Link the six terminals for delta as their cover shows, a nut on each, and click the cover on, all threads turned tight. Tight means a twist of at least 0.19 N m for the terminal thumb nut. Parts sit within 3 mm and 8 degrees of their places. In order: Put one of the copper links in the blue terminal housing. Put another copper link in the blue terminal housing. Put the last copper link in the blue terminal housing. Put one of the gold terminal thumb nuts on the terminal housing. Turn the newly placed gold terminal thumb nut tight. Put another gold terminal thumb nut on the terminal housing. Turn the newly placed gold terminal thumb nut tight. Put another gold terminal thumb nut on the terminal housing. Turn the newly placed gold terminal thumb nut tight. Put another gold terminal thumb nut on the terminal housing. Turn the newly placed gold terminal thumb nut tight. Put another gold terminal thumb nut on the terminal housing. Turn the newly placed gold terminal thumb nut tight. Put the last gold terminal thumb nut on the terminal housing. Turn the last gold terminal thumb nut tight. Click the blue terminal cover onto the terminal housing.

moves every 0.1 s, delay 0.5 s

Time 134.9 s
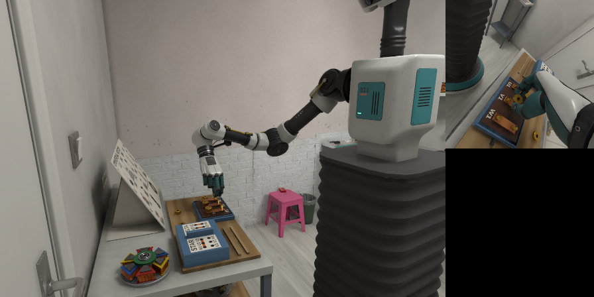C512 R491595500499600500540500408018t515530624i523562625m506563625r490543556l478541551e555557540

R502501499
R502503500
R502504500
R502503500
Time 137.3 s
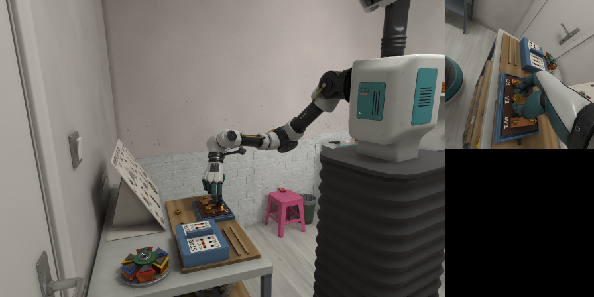C512 R493602501500600500475500403017t514531624i524563625m506564625r490543556l478541551e570556555

R500500499500558500500
R500501499501560500500
R500501499501562499500
R500500499501562499500
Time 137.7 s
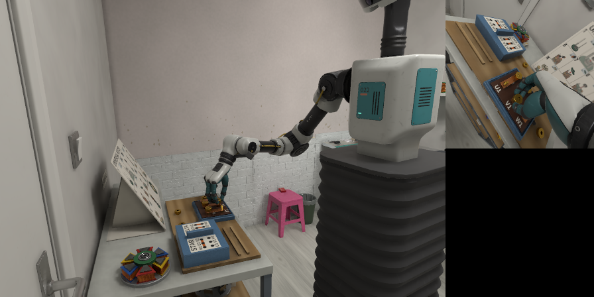C512 R493602501500600500420500440017t514530624i524562625m506564625r490543556l478541551e582563553

R500500499501562499500
R500500499501562499500
R500500499501562499500t502510497
R500500499501559500500t502508498i499497499m500496498
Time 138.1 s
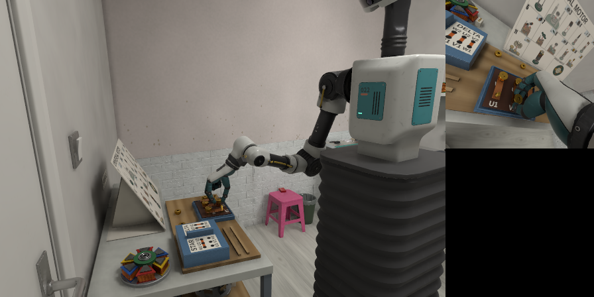C512 R493602500500600499401500510017t515530624i524562625m506563625r490543556l478541551e589578526

R501500499501541500500t501503500i500499500m500498500
Rt500499500i500501500m500501500
R501500499500506499500t500497500i500503500m500503500
R502500499500499499500t500495500i500505500m500505500
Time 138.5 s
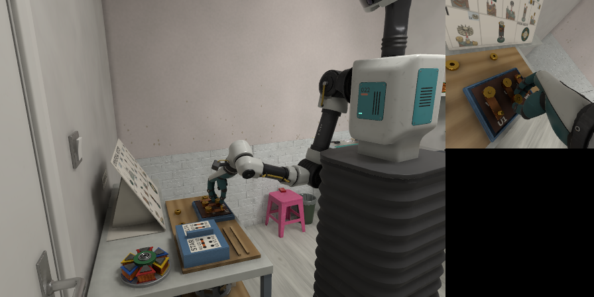C512 R492602500500600499439501579017t514530624i524562625m506563625r490543556l478541551e581579501

R502498499500480500500t501493500i500508500m500507500r500499502l501498502
R502496500500458500500t501495500r500498506l500498505
R502496500500444500500m500503500r500498504l501498505
R502496501500440501500r500498506l500499503
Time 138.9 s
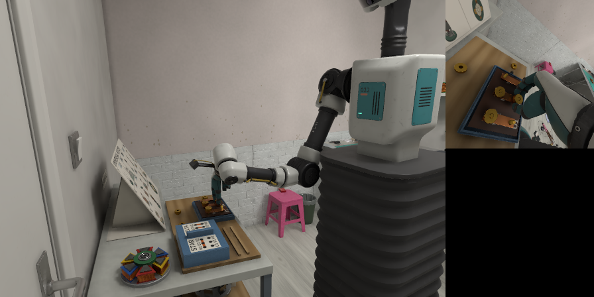C512 R492602500499600500491500600019t514529624i524562625m506564626r490543556l478541551e570575493

R502497500500439501500r500499505l500500502
R502498500500438501500l500500502
R501498500500439501500
R501498500500440501500r500500501l501500502
